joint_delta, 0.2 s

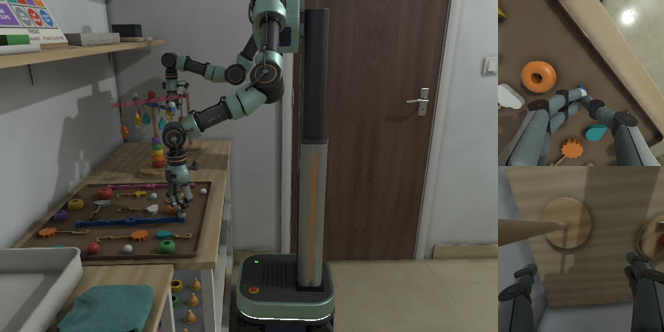R joints 25 -3 84 -3 -108 -90, 542 -217 1038, 0 0 -100, 0 100 0, 126, tips 0 -75 146, 12 74 147, -12 74 147. L joints -8 43 71 47 -69 -54, 338 545 875, -1 -1 -100, -77 64 0, 0, tips 0 9 145, 12 -7 146, -12 -8 146. Torso joints 931. Base. Camera 39 1633 1390, 7 -94 -33, -100 -7 -2

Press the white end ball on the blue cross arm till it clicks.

R500500500500501500500 L495505508504501504513t500509500i500491500m500491500 B500500500
